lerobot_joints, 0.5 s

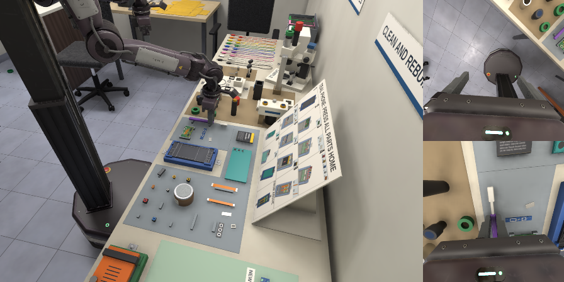R joints 8 -5 -6 59 11 -68 28, 458 -166 28, 0 0 -100, -53 -85 0, 12. L joints -32 12 -18 130 1 -97 21, 269 150 236, 0 0 -100, 0 -100 0, 110. Torso joints 945. Base. Camera 200 -932 652, 24 70 -68, 95 -30 2
{"right_j1.pos": 8.2, "right_j2.pos": -4.7, "right_j3.pos": -5.7, "right_j4.pos": 59.4, "right_j5.pos": 10.6, "right_j6.pos": -67.6, "right_j7.pos": 28.4, "right_grip.pos": 11, "left_j1.pos": -31.7, "left_j2.pos": 11.7, "left_j3.pos": -18.1, "left_j4.pos": 130.4, "left_j5.pos": 0.9, "left_j6.pos": -96.8, "left_j7.pos": 20.6, "left_grip.pos": 100, "t1.pos": 944.8, "forward.pos": 0.0, "left.pos": 0.0, "turn_left.pos": 0.0}

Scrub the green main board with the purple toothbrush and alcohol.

{"right_j1.pos": 2.9, "right_j2.pos": -3.2, "right_j3.pos": -5.1, "right_j4.pos": 70.0, "right_j5.pos": 10.7, "right_j6.pos": -72.7, "right_j7.pos": 26.9, "right_grip.pos": 0, "left_j1.pos": -31.8, "left_j2.pos": 11.8, "left_j3.pos": -18.1, "left_j4.pos": 130.5, "left_j5.pos": 0.9, "left_j6.pos": -96.7, "left_j7.pos": 20.7, "left_grip.pos": 100, "t1.pos": 944.8, "forward.pos": -0.1, "left.pos": 0.3, "turn_left.pos": 0.0}
